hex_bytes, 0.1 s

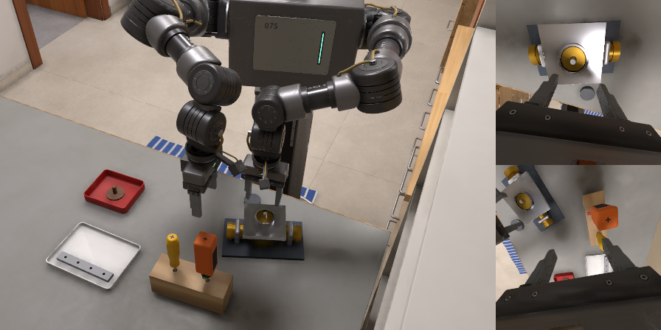R -68 810 751, 0 100 0, -31 0 -95, 80. L 72 960 895, 0 100 -1, -95 0 30, 68. Base. Camera 1094, 2 69 73, 100 -3 0

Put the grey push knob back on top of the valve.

80080080080080080046472D87789580080080065A800800800
